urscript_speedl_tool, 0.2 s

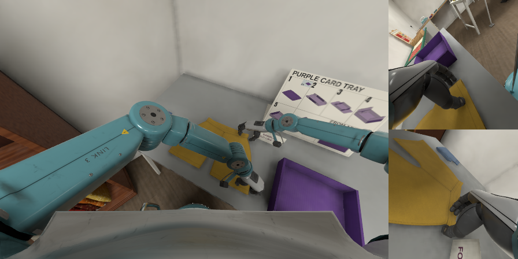R 274 586 366, -5 100 4, -80 -6 60, 43, tips 15 18 124, 21 75 126, 4 76 125. L 215 586 113, -2 100 1, -91 -3 42, 47, tips 15 -16 124, 21 -78 125, 4 -78 125. Base. Head 0 55. Camera 602, 0 82 57, 100 0 0

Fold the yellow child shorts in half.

speedl(in_tool([0.002, 0.011, 0.005, 0.00, 0.00, 0.00]), a=5) # right
rq_move(158) # right
set_thumb([0.002, 0.021, -0.001]) # right
set_index([0.000, -0.030, 0.000]) # right
set_middle([0.000, -0.024, 0.001]) # right
speedl(in_tool([-0.001, 0.006, 0.005, 0.00, 0.00, 0.00]), a=5) # left
rq_move(148) # left
set_thumb([0.000, -0.030, 0.000]) # left
set_index([0.000, 0.025, 0.000]) # left
set_middle([0.005, 0.025, 0.000]) # left
set_base([0.000, 0.000, 0.00])
set_head([0.00, 0.00])
